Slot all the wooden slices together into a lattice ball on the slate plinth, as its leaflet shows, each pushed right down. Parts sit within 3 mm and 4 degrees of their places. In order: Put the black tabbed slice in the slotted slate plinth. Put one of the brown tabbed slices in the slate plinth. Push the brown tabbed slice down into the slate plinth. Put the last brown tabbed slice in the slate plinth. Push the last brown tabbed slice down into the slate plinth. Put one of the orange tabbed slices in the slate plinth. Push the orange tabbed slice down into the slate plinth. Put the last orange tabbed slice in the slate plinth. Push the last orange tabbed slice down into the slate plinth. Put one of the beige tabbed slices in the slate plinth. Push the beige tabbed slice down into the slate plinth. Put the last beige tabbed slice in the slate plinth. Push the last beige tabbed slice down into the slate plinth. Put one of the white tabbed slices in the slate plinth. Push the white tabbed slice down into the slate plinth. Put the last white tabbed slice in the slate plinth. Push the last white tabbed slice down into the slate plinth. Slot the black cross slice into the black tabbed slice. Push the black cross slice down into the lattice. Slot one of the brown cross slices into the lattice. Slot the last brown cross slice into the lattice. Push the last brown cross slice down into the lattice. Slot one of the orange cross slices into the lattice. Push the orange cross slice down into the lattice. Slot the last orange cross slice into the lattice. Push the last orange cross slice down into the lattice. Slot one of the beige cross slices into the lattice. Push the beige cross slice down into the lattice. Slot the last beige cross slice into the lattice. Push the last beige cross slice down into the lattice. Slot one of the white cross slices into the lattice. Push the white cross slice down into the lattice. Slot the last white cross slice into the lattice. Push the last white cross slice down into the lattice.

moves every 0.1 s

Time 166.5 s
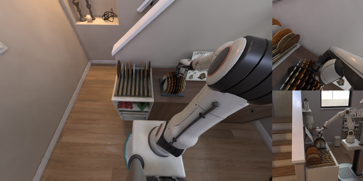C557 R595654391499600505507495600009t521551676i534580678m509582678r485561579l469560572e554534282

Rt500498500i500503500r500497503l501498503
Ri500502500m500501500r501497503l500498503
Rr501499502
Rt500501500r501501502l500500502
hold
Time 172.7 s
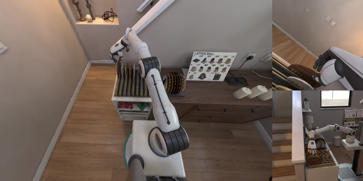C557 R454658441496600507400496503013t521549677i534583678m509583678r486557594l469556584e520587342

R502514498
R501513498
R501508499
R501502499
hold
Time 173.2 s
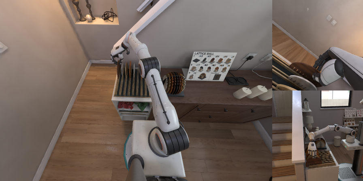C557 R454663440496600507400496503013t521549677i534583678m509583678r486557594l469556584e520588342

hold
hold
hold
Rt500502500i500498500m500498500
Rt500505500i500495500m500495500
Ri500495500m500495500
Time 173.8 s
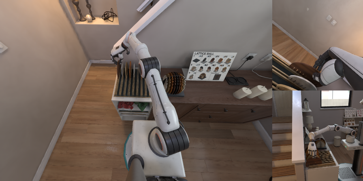C557 R454663441496600507400496503009t521551677i534581678m509581678r486557594l469556584e520588342

Rt500505500i500495500m500495500
Rt500504500i500495500m500495500
Rt500501499i500499499m500499499
Rt501507497i499497498m499498498r500500498l501500499
Rt501512496i498496498m499496497r500500496l501501496
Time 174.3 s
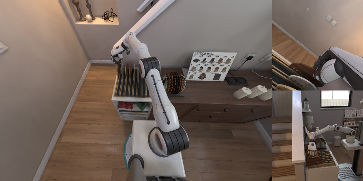C557 R454663441496600507400496503002t521554676i534577678m509577678r486557594l470556584e520588342

R501497499t501514496i498494498m499494497r500500496
R501489498t501512496r500500496l501501496
R501480498t502512496r500500496l501501497
R501471496r500500496l501501497
R501467492r500501496l500501497
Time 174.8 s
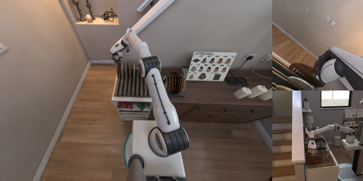C557 R454656440496600507400495503000t521556676i533577678m508577677r486557587l470557578e520585341

R500458486r500501496l500500497
R500452480t501512496r500501496l500501497
R500448477
R501449477r499501497l500501497
R503450477
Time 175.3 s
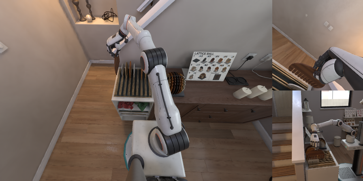C557 R454631431495600508400495503000t521556676i533577678m508577677r486558582l470559574e522568331

R508451476499502499500
R523462478499507500500r500502499
R539475481499512500500
R551487485499516500500
R552495487499516500500
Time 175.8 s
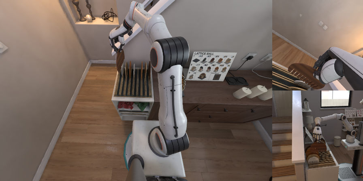C557 R466615421496600508402495517000t521556676i533577678m508577677r486560580l469559572e530548314

R554498488499517499500
R554499488499517499500
R554498488499517499500
R554499489500517499500
R553498489500516499500
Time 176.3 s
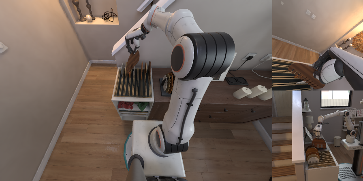C557 R498615415499600508414495551000t521556676i533577678m508577677r486560580l469559572e540537296

R553498488499516499500
R554498488499517499500
R554499488500517498500
R553499489500517498500
R554499489499517498500
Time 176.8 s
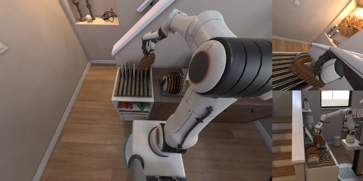C557 R527615409501600508435494576000t521556676i533577678m508577677r486560580l469559572e544533281

R554499489499516499500
R555498489500517499500
R553498489500517498500
R553499489499517498500
R554499489499517498500
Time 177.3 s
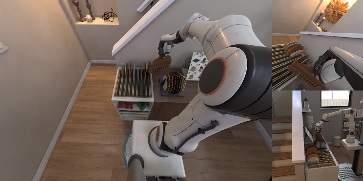C557 R554615404503600507459495591000t521556676i533577678m508577677r486560580l469559572e546532273

R554499489499517498500
R554499489500517499500
R555499489500517499500
R553499490499517498500
R551499490499516498500
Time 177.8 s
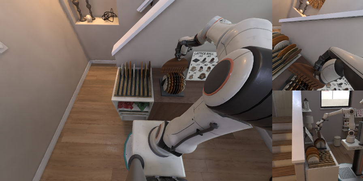C557 R586615398505600505494495600000t521556676i533577678m508577677r486560580l469559572e546531271

R533499493500510498500
R512499498500504498500
Rt500511497i499493498r499501499
hold
hold
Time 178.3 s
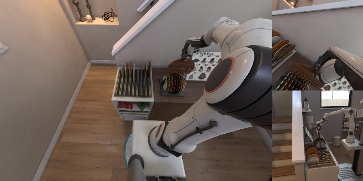C557 R594615396507600504503496600000t521555676i533577678m508577677r485561579l469559572e547531271

R500498499
R500501500
R501506501501501501500
R501512502
R500514501
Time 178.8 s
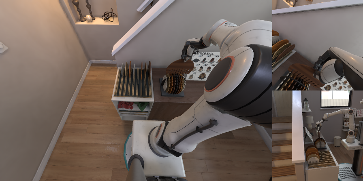C557 R595617397506600505504495600000t521555676i533577678m508577677r485561579l469559572e548532272

R499515500
R500515499
R500515499
R500515499
R500515499
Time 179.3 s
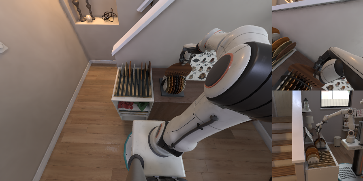C557 R595626397506600505504495600000t521555676i533577678m508577677r485561579l469559572e549532274

R500515499
R500511499
hold
R500500499
hold
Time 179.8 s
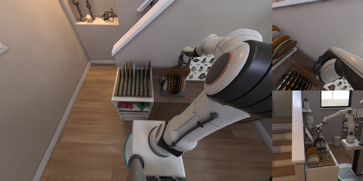C557 R595631397506600505504495600000t521555676i533576678m508577677r485561579l469559572e549532276

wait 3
R499499500
R498499500
R499499500500500501500
hold
R500499499
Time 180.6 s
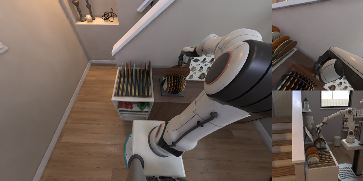C557 R594631397505600505504495600000t521555676i533577678m508577677r485561579l469559572e550532276

hold
R499505498500501500500
R500512498501502500500
R500518499
R500521499
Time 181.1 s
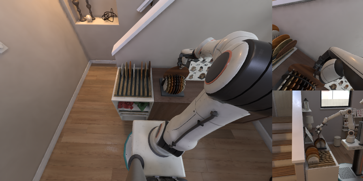C557 R594636397505600505506494600000t521555676i533577678m508577677r485561579l469559572e550532277

R500522500500500500500
R500523499
R499521499
R500521499t501512496i499493497m500495498
R500517500
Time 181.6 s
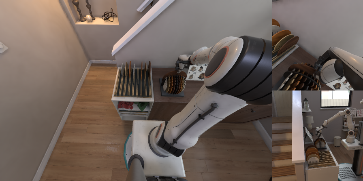C557 R594648397505600505506495600000t521555676i533576678m508577677r485561579l469559572e553534282

R500513500
R499507499
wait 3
Rt501507498i499496499m500497499
Rt500501500i500499500m500499500
Rt500499500i500501500m500501500
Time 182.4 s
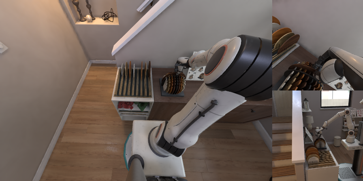C557 R594653397505600505506495600001t521554677i534577678m509578678r485561579l469559572e554534284

Rt500499500i500502500m500502500
Rt500498499m500502499
Rt500498500i500503500m500503500
Rt500496500i500505500m500504500r500500504l500498505
Rr500498505
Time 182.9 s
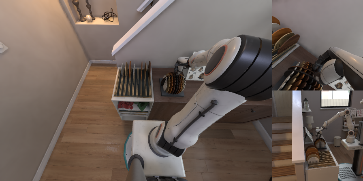C557 R594653397505600505506495600008t521551677i534581678m509581678r485561580l469559573e554534284

Rm500502500r500497510l501498508
Rl501499506
Rt501500500r500500505l500500504
Rr500500503l500500502
Rr500500503l501500502
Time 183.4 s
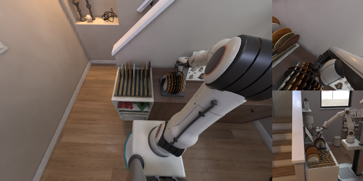C557 R594653397505600505506495600012t521549676i534583678m509583678r486558591l469556582e554534284

hold
Rr500499502l501500502
R499499501l501499501
R497499506500499501500
R496499508499498501500
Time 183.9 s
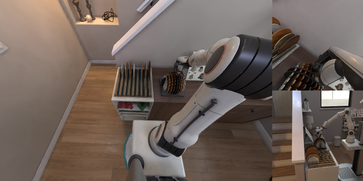C557 R593652399504600505505495600012t521549676i534583678m509583678r486557594l470555584e554535285

R496501507499498501500
R497503504
R498503502
R499503500
hold
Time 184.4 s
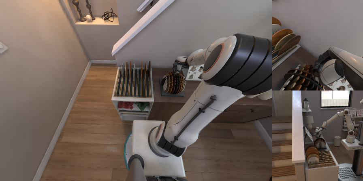C557 R592654400504600504504496600012t521550676i534583678m509583678r486557594l470555584e555535287

hold
R497484501500497500500
R493470504500493500500
R487474508500488500500
R482489512500484501500
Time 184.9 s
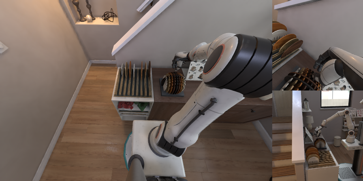C557 R588645403504600504490496599012t521550676i534583678m509583678r486557594l470555584e554535286

R480499514500482501500
R480500515500482501500
R480501514500482501500
R479501514500482501500
R479501514500482502500
